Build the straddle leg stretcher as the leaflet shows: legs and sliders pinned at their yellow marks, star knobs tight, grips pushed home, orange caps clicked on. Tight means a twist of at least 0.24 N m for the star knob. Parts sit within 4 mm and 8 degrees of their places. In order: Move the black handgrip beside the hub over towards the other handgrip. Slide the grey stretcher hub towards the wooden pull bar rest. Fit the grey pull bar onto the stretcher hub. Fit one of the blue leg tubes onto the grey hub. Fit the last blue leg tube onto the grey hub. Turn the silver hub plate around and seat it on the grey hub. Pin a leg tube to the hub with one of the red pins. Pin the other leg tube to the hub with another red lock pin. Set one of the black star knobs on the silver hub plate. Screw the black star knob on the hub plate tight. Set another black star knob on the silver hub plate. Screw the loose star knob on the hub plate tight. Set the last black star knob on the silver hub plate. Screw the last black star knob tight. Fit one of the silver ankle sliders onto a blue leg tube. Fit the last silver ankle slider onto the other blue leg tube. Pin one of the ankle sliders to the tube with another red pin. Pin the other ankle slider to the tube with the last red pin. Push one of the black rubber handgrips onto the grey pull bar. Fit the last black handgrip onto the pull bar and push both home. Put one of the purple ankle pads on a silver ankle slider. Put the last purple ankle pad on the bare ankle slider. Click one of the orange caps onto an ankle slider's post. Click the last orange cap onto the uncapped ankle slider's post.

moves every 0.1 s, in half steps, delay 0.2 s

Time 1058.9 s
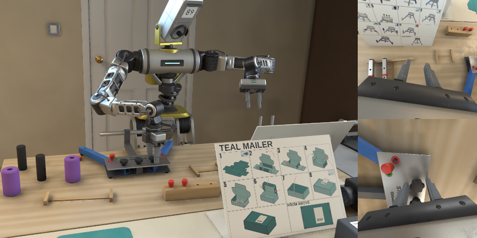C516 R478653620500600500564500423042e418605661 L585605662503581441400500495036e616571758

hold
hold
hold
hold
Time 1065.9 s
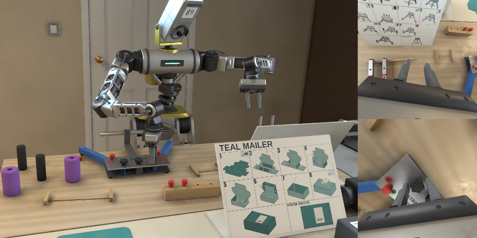C516 R478654620500600500507500400042e419607662 L585605662503581441400500495036e616571758

R500500500500388500500
R499500498500412500500
R500500500500458500500
R500500500500490500500
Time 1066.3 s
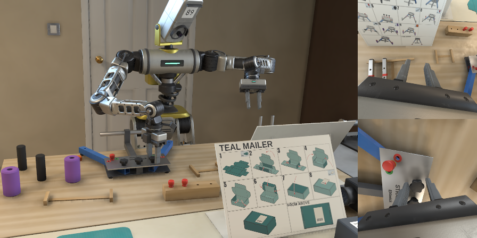C516 R478654620500600500577500437042e418603660 L585605662503581441400500495036e616571758

hold
R500500500
hold
R500500500500500500483
hold
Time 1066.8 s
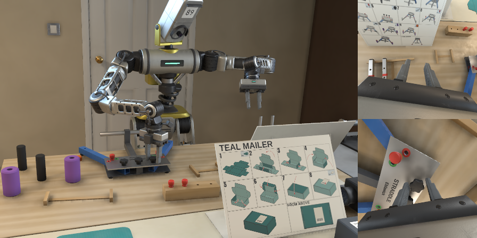C516 R478654620500600500584500445042e418603660 L585605662503581441400500495036e616571758

R500500500
hold
R502500499500508500500
R502500499500546500500e501500502
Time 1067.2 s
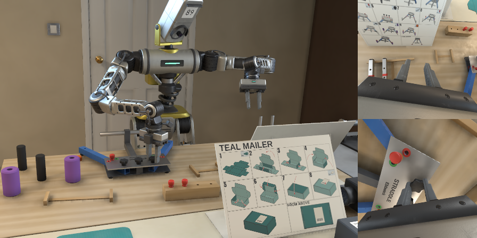C516 R477654620500600500584500445029e418603660 L585605662503581441400501495036e616571758

R502500499500588500500
R502500499500608500500
R502500499500612500500
R502500499500614500500
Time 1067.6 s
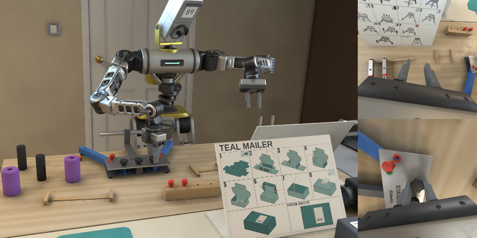C516 R477654620500600500544500410029e418605661 L585605662503581441400501495036e616571758

R502500499500614500500
R502500499500612500500
R502500499500612500500
R501498497500614500500
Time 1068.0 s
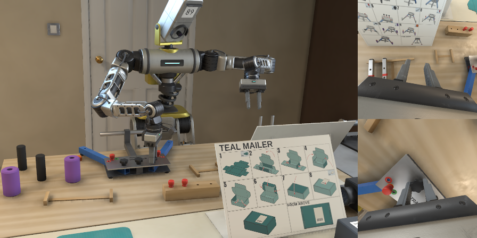C516 R477654620500600500462500407029e421609663 L585605662503581441400501495036e616571758

R501498497500614500500
R501498497498614501500
R501498497498612501500
R501498497500612500500
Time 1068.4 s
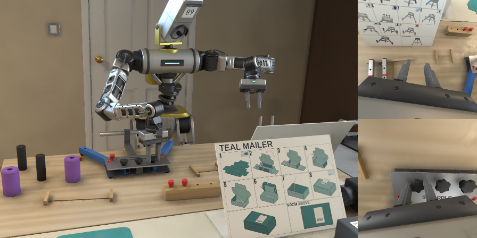C516 R477654620500600500410500457029e423613666 L585605662503581441400501495036e616571758

R501498497500614500500e520518511
R501498497498614501500
R501498497498614501500
R501498497500614500500
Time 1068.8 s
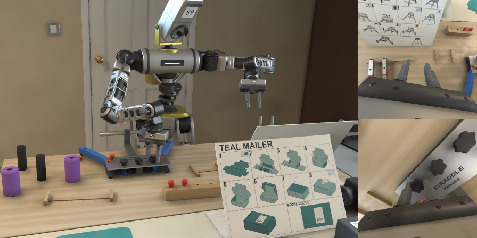C516 R478654620500600500412500547029e428619669 L585605662503581441400501495036e616571758

R501498497500612500500
R499498498500612500500
R499498498500606500500
R499498498500568500500
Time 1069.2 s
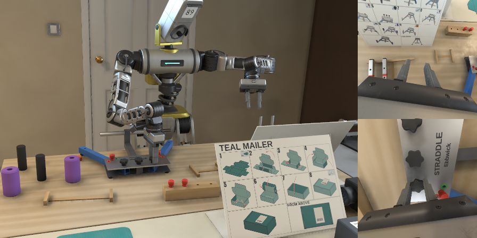C516 R478654620500600500476500597029e435623673 L585605662503581441400501495036e616571758

hold
hold
hold
R499498498500500500513
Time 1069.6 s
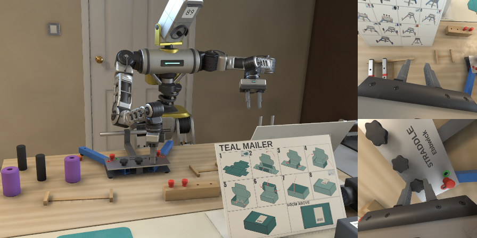C516 R478654620500600500506500600029e438624675 L585605662503581441400500495036e616571758

hold
hold
hold
R500500500500474500500
R500500500500430500500e471488485
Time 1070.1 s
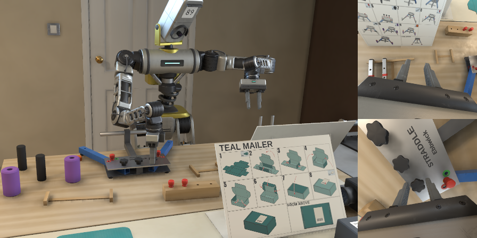C516 R478654620500600500506500600042e438624675 L585605662503581441400500495036e616571758

R500500500498398501500
R500500500500388500500
R501500502500388500500
R500500500500388500500
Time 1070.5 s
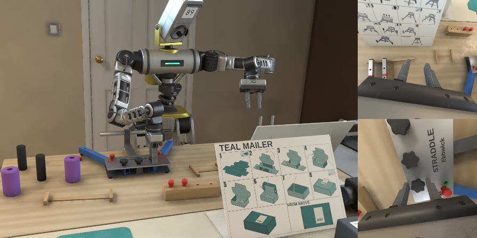C516 R478654620500600500453500588042e432621671 L585605662503581441400500495036e616571758

R498502501500388500500
R500502500502390499500
R500500500502388499500
R500500500500388500500
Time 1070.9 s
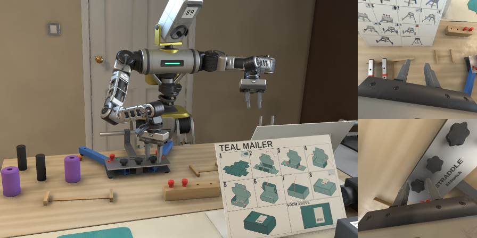C516 R478654620500600499403500524042e426617668 L585605662503581441400500495036e616571758

R500500500500388500500
R500500500500388500500
R500500500500388500500
R500500500500388500500
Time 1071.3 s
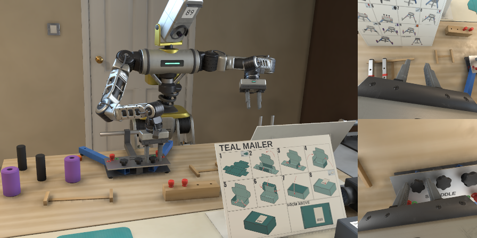C516 R478654620500600500412500453042e423613666 L585605662503581441400500495036e616571758

R500498500500388500500
R500500500500388500500
R500500500500388500500
R500500500500390500500
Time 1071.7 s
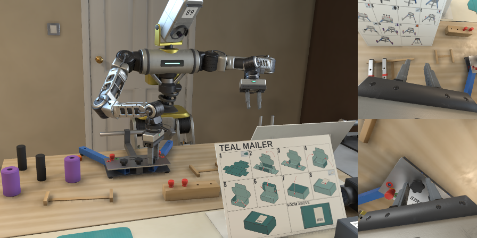C516 R478654620500600500486500401042e420608662 L585605662503581441400500495036e616571758

R500498500500388500500
R500500500500388500500
R500500500500414500500e492480493
R500500500500458500500
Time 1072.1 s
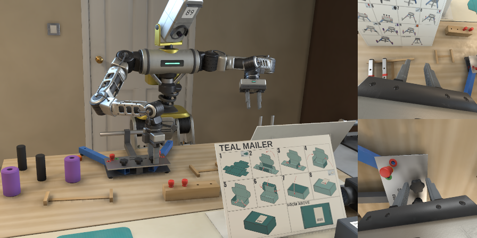C516 R478654620500600500556500417042e418605661 L585605662503581441400500495036e616571758

hold
hold
hold
R500500500500500500500
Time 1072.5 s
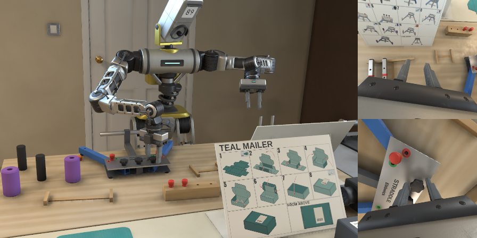C516 R478654620500600500583500445042e417602660 L585605662503581441400500495036e616571758

R500500500500500500483
hold
hold
hold
R500500500500508500500
